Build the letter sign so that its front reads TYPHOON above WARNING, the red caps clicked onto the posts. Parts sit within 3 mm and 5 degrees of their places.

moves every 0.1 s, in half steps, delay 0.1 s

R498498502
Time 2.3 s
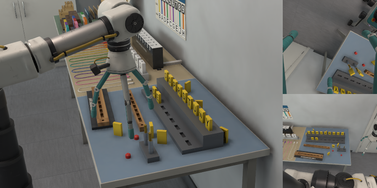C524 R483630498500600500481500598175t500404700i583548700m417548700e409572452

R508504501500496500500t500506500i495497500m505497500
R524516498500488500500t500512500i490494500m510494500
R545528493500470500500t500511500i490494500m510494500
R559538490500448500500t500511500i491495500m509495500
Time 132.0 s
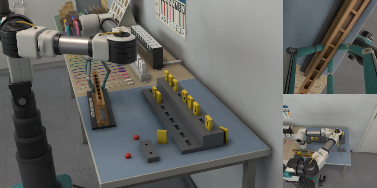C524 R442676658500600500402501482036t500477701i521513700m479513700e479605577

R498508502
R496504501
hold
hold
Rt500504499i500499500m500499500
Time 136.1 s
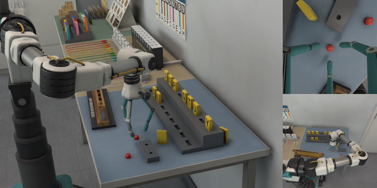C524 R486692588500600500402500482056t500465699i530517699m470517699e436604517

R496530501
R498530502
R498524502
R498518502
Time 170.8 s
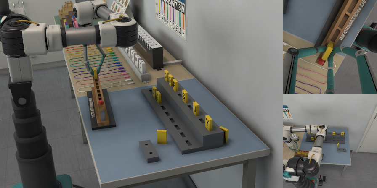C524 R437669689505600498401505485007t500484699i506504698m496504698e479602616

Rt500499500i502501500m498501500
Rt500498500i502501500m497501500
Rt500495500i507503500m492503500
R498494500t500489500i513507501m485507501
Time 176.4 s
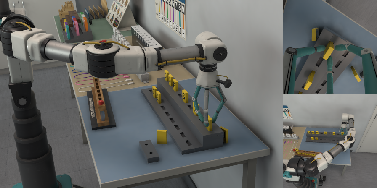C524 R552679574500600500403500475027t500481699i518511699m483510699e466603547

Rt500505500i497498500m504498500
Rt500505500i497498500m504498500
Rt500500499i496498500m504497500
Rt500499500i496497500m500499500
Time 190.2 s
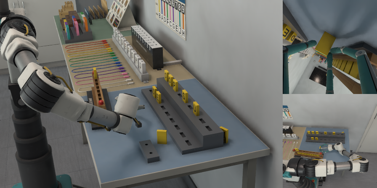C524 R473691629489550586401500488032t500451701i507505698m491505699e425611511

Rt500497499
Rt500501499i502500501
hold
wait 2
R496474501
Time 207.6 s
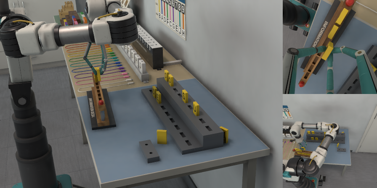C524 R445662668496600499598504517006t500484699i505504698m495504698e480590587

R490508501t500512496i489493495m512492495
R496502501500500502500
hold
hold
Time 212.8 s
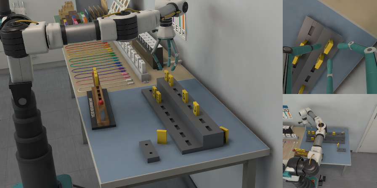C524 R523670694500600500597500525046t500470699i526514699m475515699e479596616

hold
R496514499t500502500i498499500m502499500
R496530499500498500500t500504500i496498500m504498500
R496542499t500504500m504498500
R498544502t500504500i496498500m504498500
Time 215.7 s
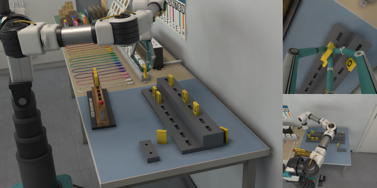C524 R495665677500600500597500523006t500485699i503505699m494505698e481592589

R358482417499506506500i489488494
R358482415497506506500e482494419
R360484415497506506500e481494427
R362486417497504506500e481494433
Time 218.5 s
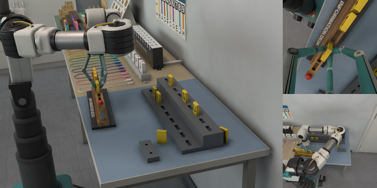C524 R447669649496600493598505521006t500484699i504503699m494503698e477594570

Ri492487495m506493497
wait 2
R498500502498500500500t500508498i496493498m503496499
R498498502t500499500i500500501m501500500
Ri501500500m499500500
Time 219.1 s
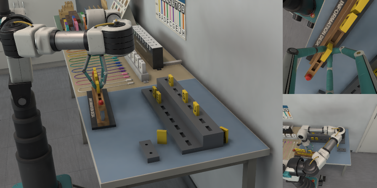C524 R447670649496600493598505521006t500483699i504503698m494503698e477594570

Rt500499500i501501500m498501500
Rt500499500i502501499
Rt500498500i503501500m498501500
Rt500491500i513506500m489506500
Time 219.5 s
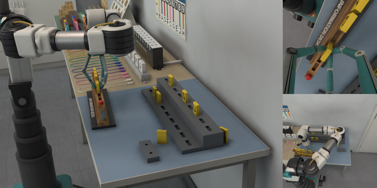C524 R447670649496600492598505521011t500481699i505505699m492505698e477594571

R496494501t500486500i519509501m484509501
R498474502t500490500m486508501
R498450502t500497500
R505438505t500502500
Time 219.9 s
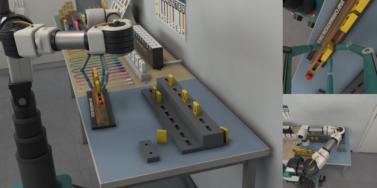C524 R447668649497600492598505521046t500467699i524514699m476514699e477593571

R517442508t500503500i501501500
R550456521e497474494
R582472533502498498500
R613488547
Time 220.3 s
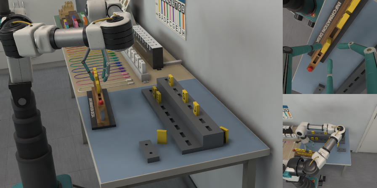C524 R450660650497600492598505521046t500470699i525515700m475514699e477589571

R632500554504498499500
R644508557504498497500
R648512558504498497500
R648514558505498495500
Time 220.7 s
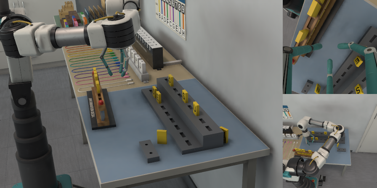C524 R471659658497600494597505522046t500471699i525515700m475514699e478589574

R650514558505498495500e511508554
R649516560505496495500e510508560
R649518560505496495500e510506574
R647522560505496495500e508516578
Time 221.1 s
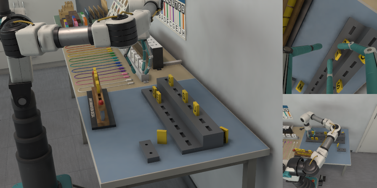C524 R499662669498600497597503524046t500471699i525515700m475514699e480591586

R640524555505498495500e507516588
R615528545
R586528536
R553526523
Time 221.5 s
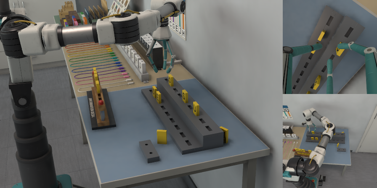C524 R519666676498600498597502525046t500471699i525515700m475515699e481593597

R528522514
hold
hold
hold
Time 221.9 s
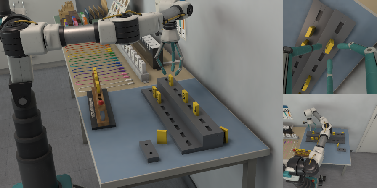C524 R527670679500600499597501525046t500471699i525515700m475514699e481595603

hold
R498514502502500500500t500502500i498498500m501499500
R498530502t500504500i496497500m503498500
R498542502t500504500i496497500
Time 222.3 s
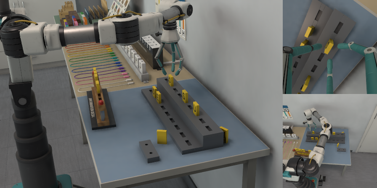C524 R527670679500600499597500525045t500471699i525515700m475514699e481596603

R498544502t500504500i496498500m503498500
R498536502t500504500i496498500m503498500
R498524502500498498500t500504500i496498500m503498500
R498512502t500504500i496498500m503498500
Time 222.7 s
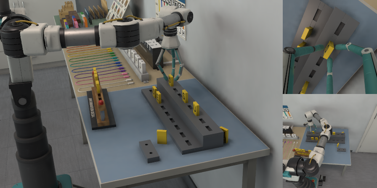C524 R527678679500600500597500525033t500477699i519511699m479512699e481600603

Rt500504500i496498500m503498500
Rt500504500i496498500m503498500
Rt500504500i496498500m503499500
Rt500504500i496497500m503499500
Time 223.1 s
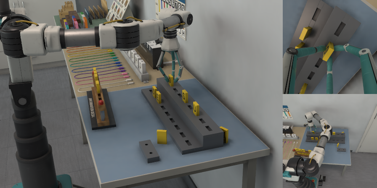C524 R527679679500600500597500526023t500482699i514508699m483509699e481600603

Rt500504500i496497500m503498500
Rt500499500i500499500m503498501
Rm503498501
Rm504498500
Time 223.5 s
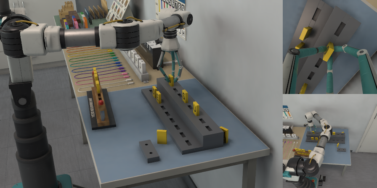C524 R527679679500600500597500526017t500485700i511507700m486508699e481600603

Rm505497500
R496486499m505497500
R496464499m505497500
R483444494t500501500i498499500m502498499
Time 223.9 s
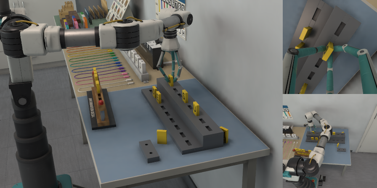C524 R527679679500600500597500526015t500483699i512507700m491506700e481600603

R460434481500502500500t500507498i492496497m507495496
R430434465t500512496i487493495m511492494
R400442449500502502500t500513495i487492494m513490494
R379446438499502504500t500513496i492492496m510490495
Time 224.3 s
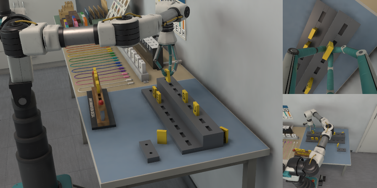C524 R522670677501600500597499525008t500484699i506505698m495505698e481596597

R368452430499504504500m510489495
R366452428499504504500t500512497
R364452428499504504500t500512496m509488495
R364452428497504506500
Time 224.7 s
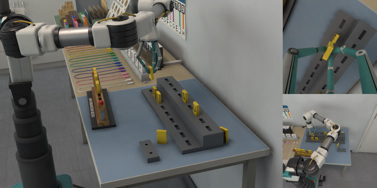C524 R502662666500600501597500523006t500485699i506504698m496505698e479592580

R364454430497504506500e476480422
R364454430497504506500i493492497m508488495e473478426
R364454430497504506500e471476428
R364454430497504506500
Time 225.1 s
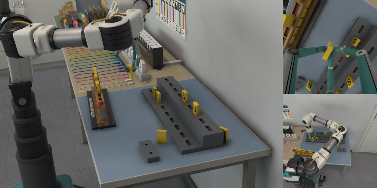C524 R480654654499600500598501521006t500484699i506504698m496504698e475588566

R366454430497504506500i494492497m507487496
R377464437497504506500
R398484446
R424518462
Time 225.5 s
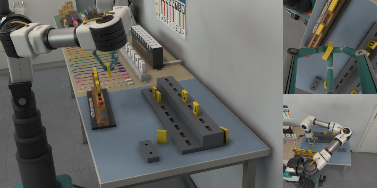C524 R458647643497600500598503519006t500484699i506504698m496503699e470585556

R454558478499502504500
R475580491i495492497m506487495e494540483
R488582498e496536483
R494564501e497532492
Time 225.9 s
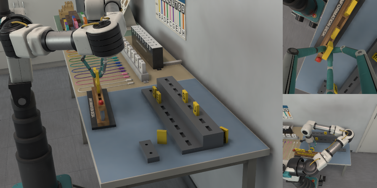C524 R449654638495600499598505518006t500484699i506503698m496503699e469589552

R496544501e497526492
R496526501t500514495i496492497e497516494
hold
R498502502
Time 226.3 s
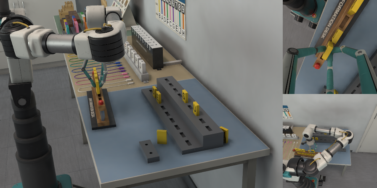C524 R448663637495600499598505518006t500483699i506503698m496503699e469593552

hold
hold
R500498500502502500500i497491498m505488496
R502500500504506499500
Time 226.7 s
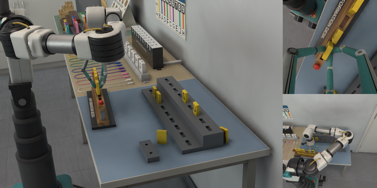C524 R448664637495600499598505518006t500483699i506503698m496503699e469593552

R502504500506508499500
R500508500
R500510500
R500510502
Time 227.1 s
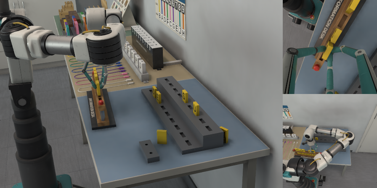C524 R449665637495600502599504514007t500483699i507503698m496503699e468594549

R498510502
R498512502
R498512502
R498512502
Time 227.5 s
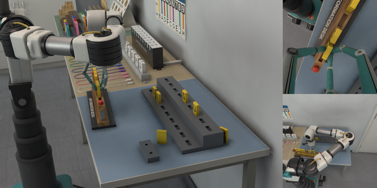C524 R449667637495600502599504514007t500483699i507503698m496503699e467595549

R498510502
R498510502
R496508501
hold
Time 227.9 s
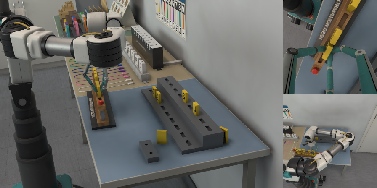C524 R449669637495600502599504514006t500483699i507503698m496503699e468596549

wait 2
R498500502t500508498i498496499m503494498
R498498502t500500501i500500501m500500501
Rt500499500i501500500m499500500
Rt500499500i502500500m498500500
Rt500498499i502501499m498501499
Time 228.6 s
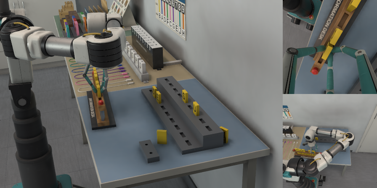C524 R449669637495600502599504514009t500481699i507504699m495504699e468596549

Rt500498500i503501500m497501500
Rt500491500i512507501m488506501
R498494502t500486500i516510501m482510501
R498476502t500490500m485508500
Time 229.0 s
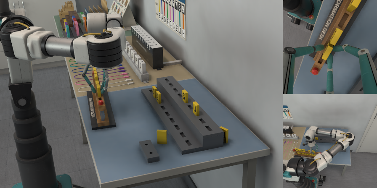C524 R449669637495600502599504514027t500474699i516508699m486508699e468596549

R498454502t500497500
R502442498t500502500i502502500
R509444489500502500500t500503500i501501500m499501500
R530462468500512500500
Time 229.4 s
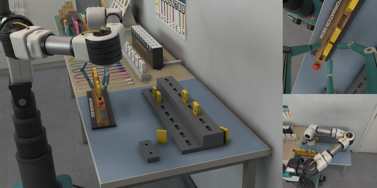C524 R450663637495600503599504514047t500468699i525515699m475514699e467594549

R551482446500526500500e449496427
R570500428498550498500
R579512418498570498500
R582522416498584498500
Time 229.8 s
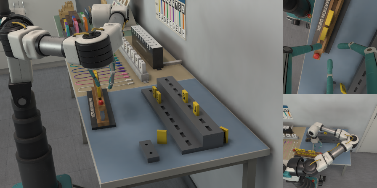C524 R458660628496600503600504497046t500470699i525515699m475515699e461592540

R584526416498590498500
R582528416496592497500
R581528418496594497500
R581528418496594497500
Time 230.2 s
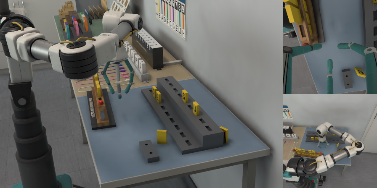C524 R472665614498600504585504448046t500470699i525515699m475515699e450595528

R581528418496594499500e457506462
R581530418496592499500e463504471
R583530418496592499500
R581530418496592499500
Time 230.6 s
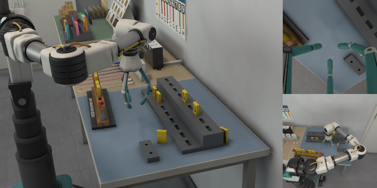C524 R486670600499600502547502412046t500470699i525515699m475515699e444597522

R581532418496592499500
R584536416496588499500
R581540418496580499500
R568540430498558500500
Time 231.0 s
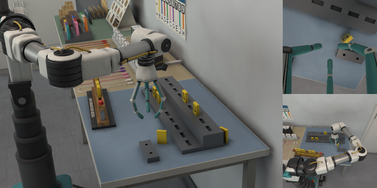C524 R500676586499600501497501400046t500470699i525515699m475515699e441598520

R551536448498534498500
R530530470
R514520484
R505512495
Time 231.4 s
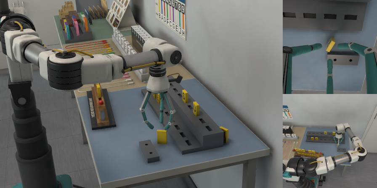C524 R509682577499600500477500403046t500470699i526515699m475515699e441600520

hold
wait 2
R498496502
hold
hold
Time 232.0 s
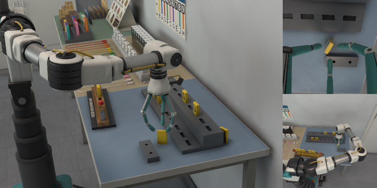C524 R509683577500600500476500403046t500470699i525515699m475515699e441600520

hold
R498496502
hold
R498496502
hold
R498496502
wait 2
R500512502t500504500i496498500m504498500
R500528502
R500542502t500504500i496498500m504498500
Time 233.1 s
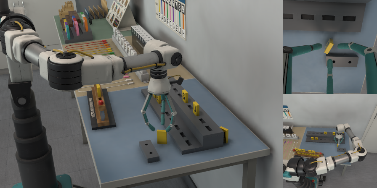C524 R510684577500600500477500403042t500472699i523514699m477514699e442601521

R498544502t500504500i496497500m503498500
R498536502t500504500m503498500
R498526502t500504500i496498500m503498500
R498512502t500504500i496498500m503498500
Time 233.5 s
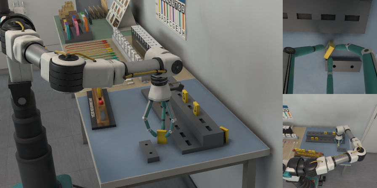C524 R510691577500600500477500403032t500477699i519511699m481512699e442602521

Rt500504500i496498500m503498500
Rt500504500i496498500m503498500
Rt500504500i496498500m503498500
Rt500504500i496498500m503498500
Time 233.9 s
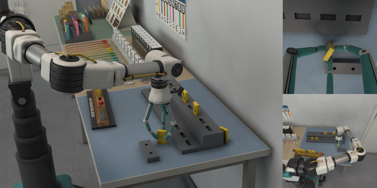C524 R510693577500600500477500403022t500482699i514509699m484509699e442603521

Rt500504500i496497500m503498500
Rt500499500i496497500m503498500
Ri501500500m504497500
Rm504497500
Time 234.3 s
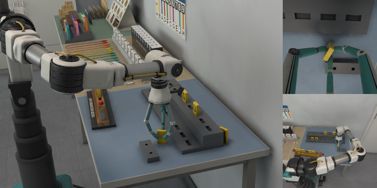C524 R510693577500600500477500403016t500484700i510507700m487508699e442603521

Rm504497500
R494486503i499499500m501499500e497492496
R489468509t500506498i492495497m505496497e497486496
R473448525500486500500t500511497i487492495m511493495
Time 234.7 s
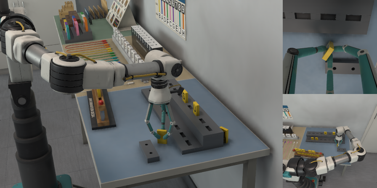C524 R509692577500600500477500403014t500483699i511507700m491506700e442602521

R448434544502466500500t500513496i486491494m513491494
R426434559502442500500i492492496m510491495
R414438567502424500500t500513496
R412444573502412500500i493492497m509490496
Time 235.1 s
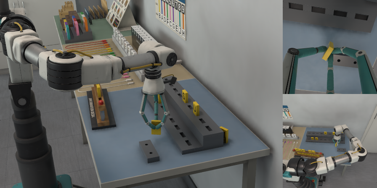C524 R503684583500600501492501400007t500485699i505505698m495505698e440600520

R412448573502406502500i493491497m508490496
R410450573502404502500
R410448573502404502500
R409450575502404502500i494491496m507489495e518484515
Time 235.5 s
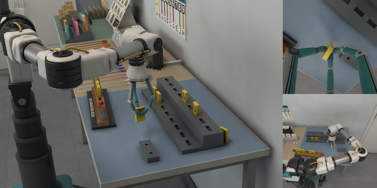C524 R489675595500600501542502409006t500485699i505505698m495505698e440598520

R409450575501402504500
R409450575501402504500
R409450575501404504500
R411450575501404504500i495491497m506489496
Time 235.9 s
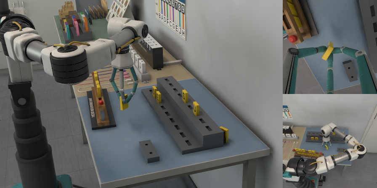C524 R474667607498600501584503446006t500484699i505504698m495504698e445596523

R410452573501406504500e548478549
R414460571499416504500
R419474566500432502500
R432494556500454502500i496491497m506488496
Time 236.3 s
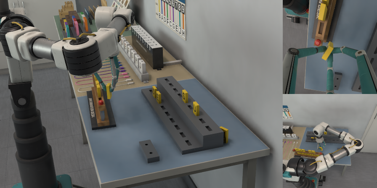C524 R458659620495600500600505501006t500484699i505504698m495504698e457592534

R448518542500474502500
R466530526
R482530514502496502500
R491520507t500514495i497490497m505488496
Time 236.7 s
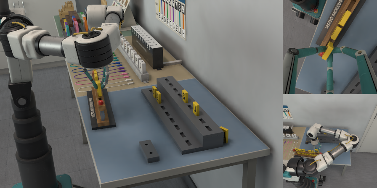C524 R451661627495600498598505517006t500484699i505504698m495504698e461592540

hold
hold
hold
hold
